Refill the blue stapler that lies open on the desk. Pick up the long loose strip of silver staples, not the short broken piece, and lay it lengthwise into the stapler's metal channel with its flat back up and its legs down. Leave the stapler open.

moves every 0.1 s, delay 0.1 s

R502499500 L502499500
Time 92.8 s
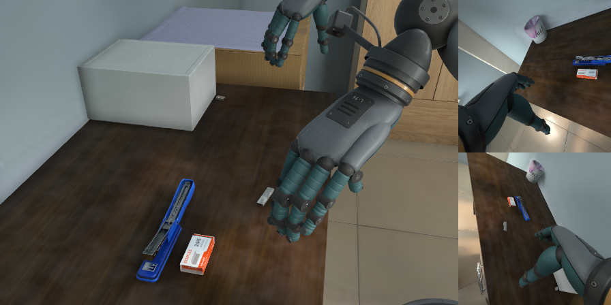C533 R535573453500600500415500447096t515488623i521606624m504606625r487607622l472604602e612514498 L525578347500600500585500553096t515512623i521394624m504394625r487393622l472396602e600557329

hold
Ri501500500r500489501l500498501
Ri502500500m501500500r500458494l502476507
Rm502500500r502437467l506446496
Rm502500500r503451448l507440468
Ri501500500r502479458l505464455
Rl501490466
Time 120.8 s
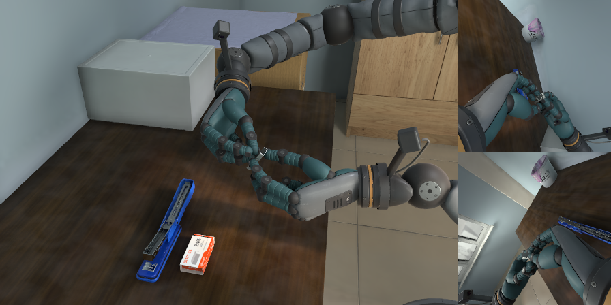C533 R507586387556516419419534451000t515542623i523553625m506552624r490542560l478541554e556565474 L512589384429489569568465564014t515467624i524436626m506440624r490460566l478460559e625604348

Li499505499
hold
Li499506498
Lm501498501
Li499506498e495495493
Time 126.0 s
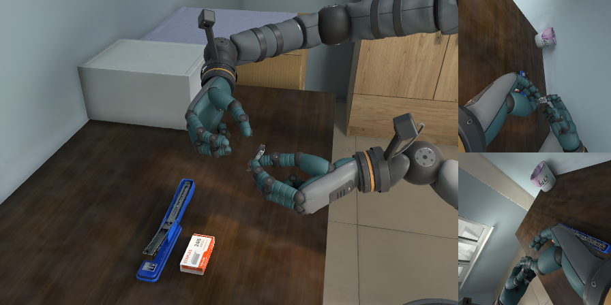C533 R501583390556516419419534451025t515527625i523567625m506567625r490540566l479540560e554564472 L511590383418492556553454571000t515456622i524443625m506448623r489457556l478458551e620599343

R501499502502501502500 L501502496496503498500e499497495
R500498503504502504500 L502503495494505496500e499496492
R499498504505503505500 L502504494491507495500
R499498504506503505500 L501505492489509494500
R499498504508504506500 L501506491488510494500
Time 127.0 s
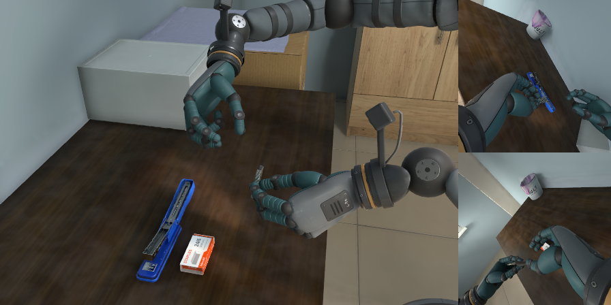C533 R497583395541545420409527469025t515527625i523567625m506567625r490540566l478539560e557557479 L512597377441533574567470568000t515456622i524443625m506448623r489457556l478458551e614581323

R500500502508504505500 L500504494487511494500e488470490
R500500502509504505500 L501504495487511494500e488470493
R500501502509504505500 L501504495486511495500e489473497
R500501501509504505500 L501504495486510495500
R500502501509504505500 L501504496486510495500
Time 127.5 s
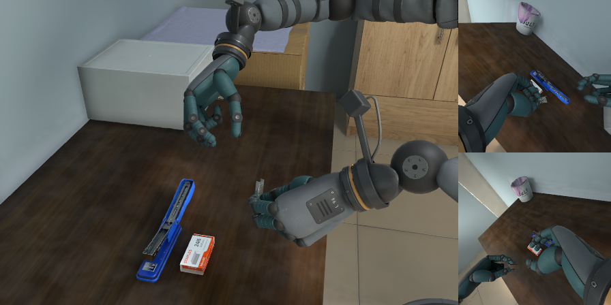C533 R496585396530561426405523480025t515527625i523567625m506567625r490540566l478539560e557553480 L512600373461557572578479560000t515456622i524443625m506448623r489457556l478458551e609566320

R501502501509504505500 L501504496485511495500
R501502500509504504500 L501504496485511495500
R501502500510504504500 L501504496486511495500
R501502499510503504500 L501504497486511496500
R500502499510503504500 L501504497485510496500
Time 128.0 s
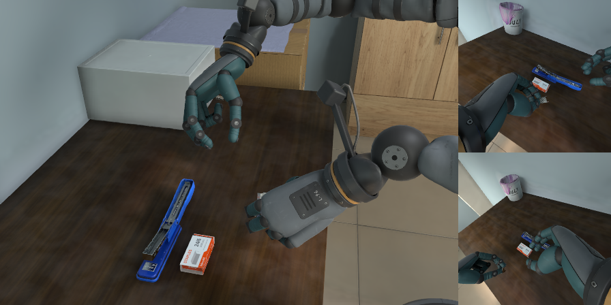C533 R495587397519575437402517491025t515527625i523567625m506567625r490540566l478539560e556552480 L512604371481578559587486547000t515456622i524443625m506448623r489457556l478458551e604558323

R500503499510504503500 L501505497485510496500
R501503499509504503500 L501504497486511497500
R501502499509504503500 L501505497485511497500
R501503499510504503500 L501505497485510497500
R501503498510504503500 L501505498486510497500
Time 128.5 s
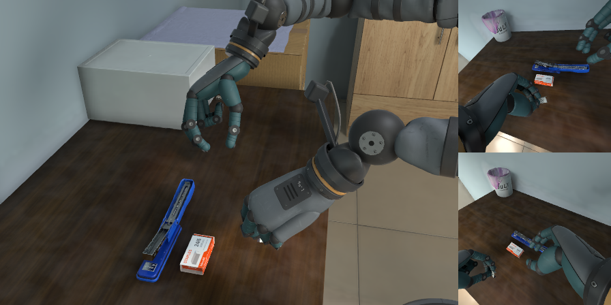C533 R494589397510587451401512501025t515527625i523567625m506567625r490540566l478539560e554551476 L512608368496593537594491532000t515456622i524443625m506448623r489457556l478458551e599554330

R501503498510504503500 L502506498485511497500
R501503498510504502500 L502506498485511498500
R501503498510504502500 L502506498485510498500
R501504499510504502500e492495486 L502507497485510498500
R501504498510504501500e492496484 L502507498485511498500e495509517
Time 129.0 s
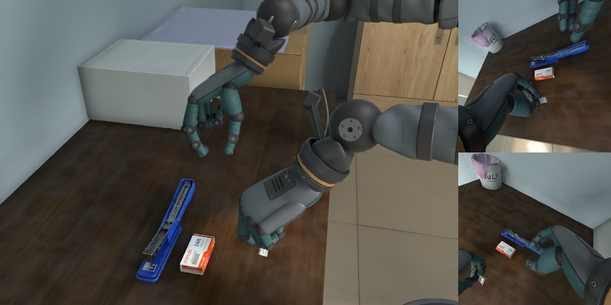C533 R493592397503595468401507511025t515527625i523567625m506567625r490540566l478539560e550550469 L512612366506599509599493514000t515456622i524443625m506448623r489457556l478458551e595552337

R501503498510504501500 L502507498485511498500
R501504498511504501500 L503509498486510499500
R500505498511504501500 L503510498485510499500e498509515
R501505497510504501500 L503510498485510499500
R501505497510503500500 L503511498486510499500
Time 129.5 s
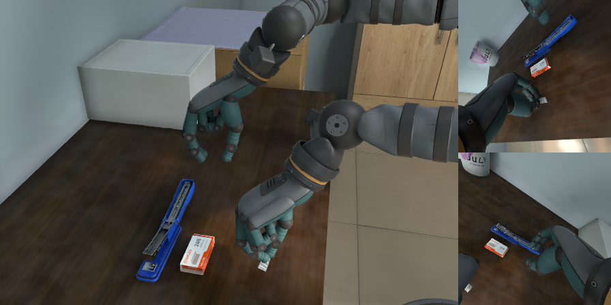C533 R493595397500599487402503520025t515527625i523567625m506567625r490540566l478539560e546550460 L513617364508597479600491497000t515456622i524443625m506448623r489457556l478458551e594557345

R501505497509503500500 L503510498488509499500e499510513
R501504498507503500500 L503508499490507500500
R501503499504502500500 L503508499493505500500
R501502499503501500500 L502507500496503500500
L502505500e502509507
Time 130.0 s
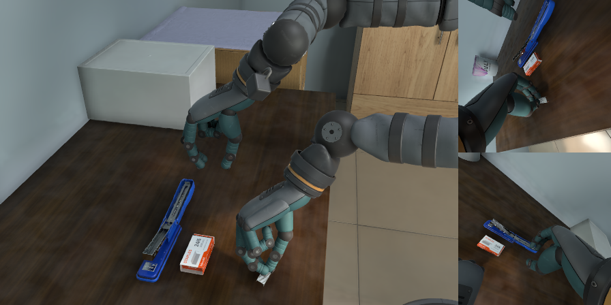C533 R492597396500600499403501524025t515527625i523567625m506567625r490540566l478539560e544550454 L513622363505593462598489486000t515456622i524443625m506448623r489457556l478458551e594560349

R502500499501500501500 L503503499
L503502499
hold
hold
hold
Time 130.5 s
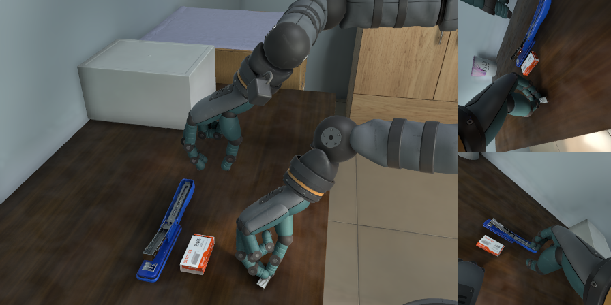C533 R493597396500600500403500524025t515527625i523567625m506567625r490540566l478539560e544550453 L513623362506592462598489486000t515456622i524443625m506448623r489457556l478458551e594562349

Lt501496499i500502500m500502500
Lt500499500i500501500m500501500
Lt500501500i500499500m500499500
Lt500501500i500498500m500498500
Lt500502500i500497500m500497500
Lt500507500i500494500m500493500r500502502l500501502
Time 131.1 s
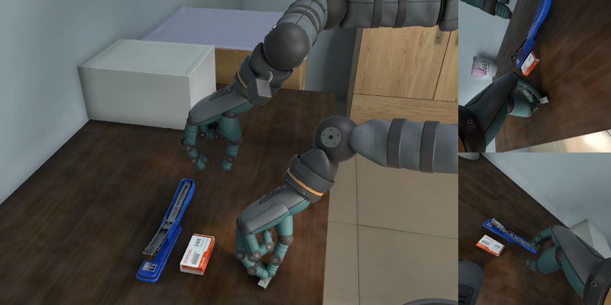C533 R493597396500600500403500524025t515527625i523567625m506567625r490540566l478539560e544550453 L513623363505592462598489486000t515458623i524441625m506447624r489457556l478458551e594562349

Lt500509501i500496500m500492501r500501504l500501503
Lt500508501i500499500r500502507l501502506
Lt500505501m500497501l501501504
Lr500500503l500500503
L503497499t500505500i500497500m500496500r500500502l500500502
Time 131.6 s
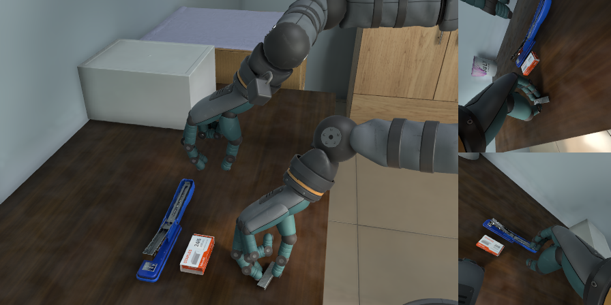C533 R493597396500600500403500524025t515527625i523567625m506567625r490540566l478539560e544550453 L513623363505592462598489486015t515468624i524438625m506438625r490459563l478460557e594562349

L504493498t500504500r500500502
L505487496t500504500i500496500m500496500
L508481493502499501500r500500502l501500501
R503500498500501500500 L514475488504497501500t500502500i500498500m500498500
R505501493 L520469481505495501500r500501501
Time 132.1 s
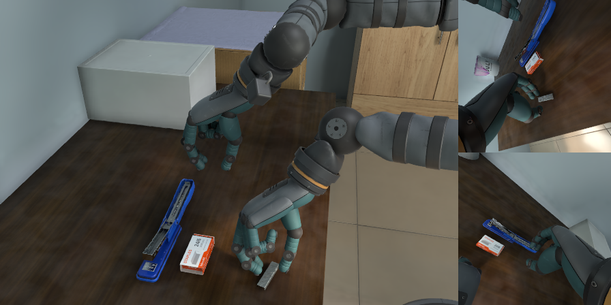C533 R493597396500600500403500524025t515527625i523567625m506567625r490540566l478539560e544550453 L515617360505593464599490487024t515473624i524433625m506433625r490459565l478460559e596559340

R509502488501502500500 L525466476507493501500t500502500i500498500m500498500l500501501
R512503483500503500500 L527467474508492501500
R515506478500505500500 L528470473509492502500t500502500i500498500m500498500
R517508474500507500500 L529473472509491502500e525490464
R518509472500507500500 L530474470509491502500t500502500i500499500m500498500
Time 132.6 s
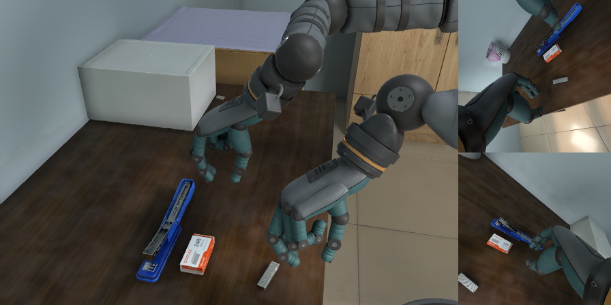C533 R498600387500600500405500531025t515527625i523567625m506567625r490540566l478539560e543552443 L528600347505598479600495500029t515475624i524431625m506431625r490460566l478461560e607553317

R518510472500508500500 L531476469509491503500i500499500
R518512473500508500500 L531478468509492503500t500502500i500498500
R518513473500508500500 L531480467508492502500m500499500
R517515474500508500500e507507466 L528484469506493502500t500502500i500498500m500498500
R516517475500507500500e509507467 L523489474505495502500
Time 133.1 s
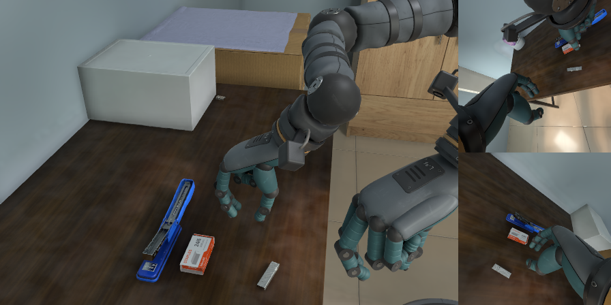C533 R507607372500600500411500545025t515527625i523567625m506567625r490540566l478539560e545557425 L544587330502600495599499515034t515477624i524429625m506429625r490460566l478461560e627551301

R514517479500506500500e510509472 L517493480504497501500t500502500i500498500m500498500
R511518485500504500500e509509478 L512496486502498501500i500499500
R507515491500502500500 L507498492t500502500i500499500m500499500
R504511497 L504499496500499500500i500499500m500499500
R502508500 L502500498t500502500i500498500m500498500
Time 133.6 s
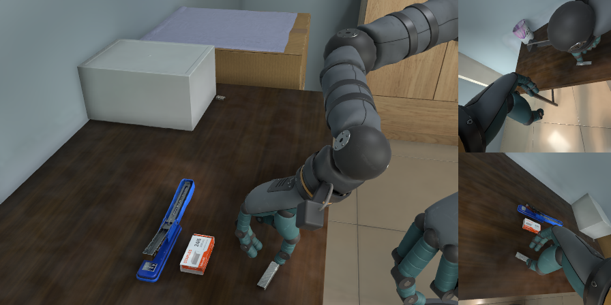C533 R513616362500600500415500552025t515527625i523567625m506567625r490540566l478539560e548561415 L551585321499600500598501520038t514480624i524427625m506426625r490460566l478461560e635551297

R501505501
hold
hold
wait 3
R500500502 L500499502
hold
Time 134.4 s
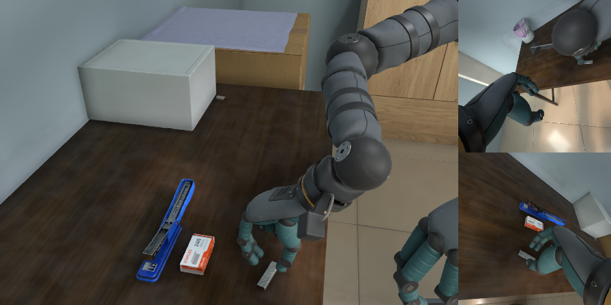C533 R513618362500600500415500552025t515527625i523567625m506567625r490540566l478539560e549561415 L551585321499600500598501520041t514481624i524425625m506425625r490460566l478461560e635551297

hold
L501500501
R501499501
R501500501
R501503502500499500500
R502508503499498500500
R502510503499498500500
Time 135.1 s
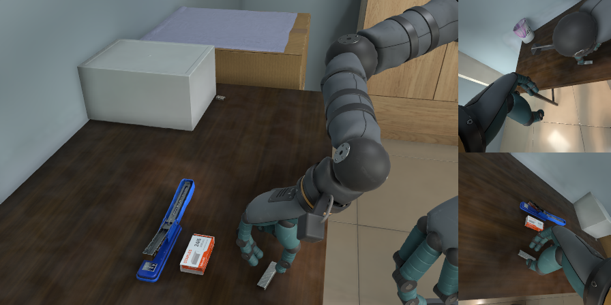C533 R513619363500600500414500551025t515527625i523567625m506567625r490540566l478539560e549562416 L551585321499600500598501520041t514481624i524425625m506425625r490460566l478461560e635552297

R502510502
R502508501500499500500
R501506501t500504500i500498500m500498500
R501503501t500506500i500496500m500495500
R501501501t500506500
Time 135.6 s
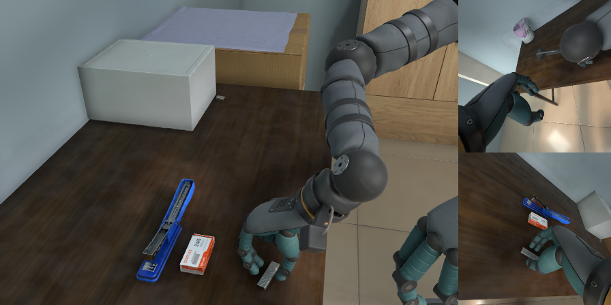C533 R513624363501600500413501549020t515530625i523565625m506565625r490540566l478539560e549564416 L551585321499600500598501520041t514481624i524425625m506425625r490460566l478461560e635552297

Rt500505500i500496500m500495500
Rt500505500i500496500m500495500
Rt500505500i500496500m500495500
Rt500505500i500496500m500495500
Rt500505500i500496500m500495500
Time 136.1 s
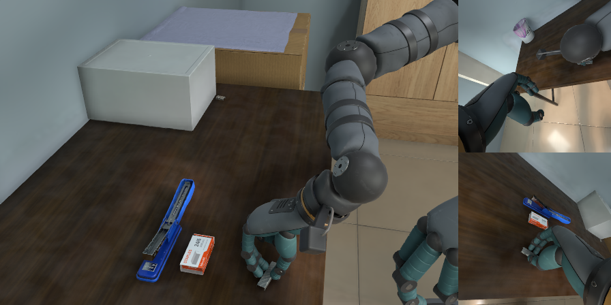C533 R513624363500600500413501549006t515537625i523559625m506557625r490540566l478539560e549564416 L551585321499600500598501520041t514481624i524425625m506425625r490460566l478461560e635552297

Rt500500499i500496500m500501500
Ri500495500m500502500
Ri500495500
Rt501500500i500498500m500499500
Rt501506499i499499499m500496499r500501499l501500499
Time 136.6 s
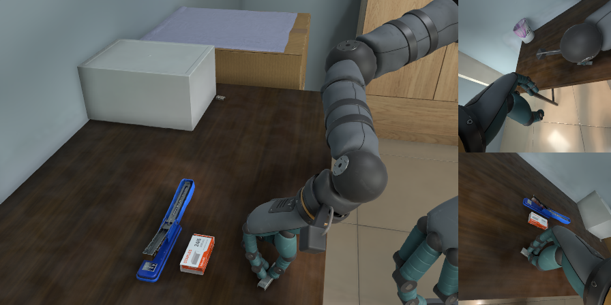C533 R513624363500600500413500549003t515537624i524553626m507558626r490540566l478539560e549564416 L551585321499600500598501520041t514481624i524425625m506425625r490460566l478461560e635552297

Rt501511497i499498498m499494498r500500497l501500497
Rt501512496i499496498m499494497
Rr500500497l501500497
Rr500500497
R501501501r500500497l500500498
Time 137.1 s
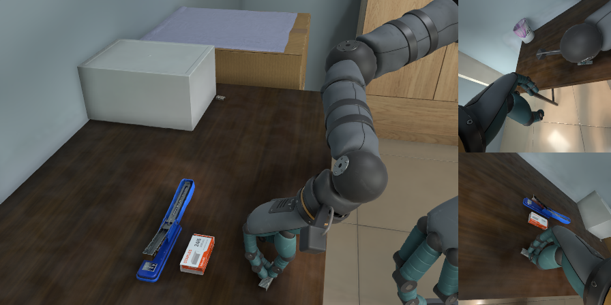C533 R513624363500600500413501549000t515541624i523552625m506555625r491540562l479539556e549564416 L551585321499600500598501520041t514481624i524425625m506425625r490460566l478461560e635552297

Rr500500497l500500498
Rr500500497l500500498
hold
Rr499501498l500501498
hold
R501499501
R500496502r500502499l500501499
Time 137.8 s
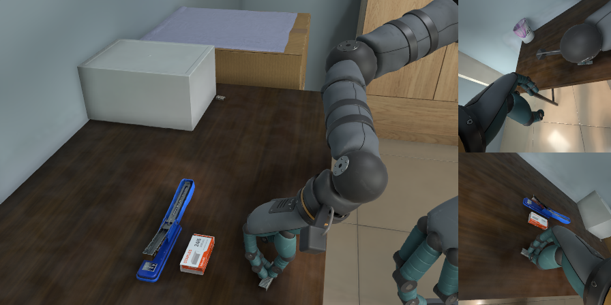C533 R513624363500600500413500549000t515541624i523552625m506555625r490540557l479540552e549564416 L551585321499600500598501520041t514481624i524425625m506425625r490460566l478461560e635552297

R498491502500500501500
R497485502500499502500
R492481504500498503500
R483478507499498505500
R475478509499497508500
